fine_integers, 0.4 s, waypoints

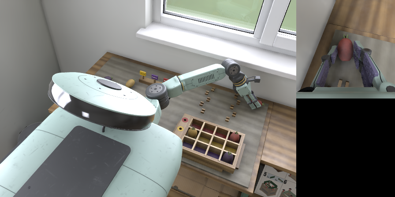R 879 -338 43, 17 -62 -77, -97 -26 0, 39. Base. Camera -219 -288 1014, 64 31 -70, 44 -90 0
87946,-33829,4305,20758,-15917,7535,3943,0,0,0

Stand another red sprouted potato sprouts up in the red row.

83965,-20713,8097,20479,-16198,7439,2627,-5,6,0
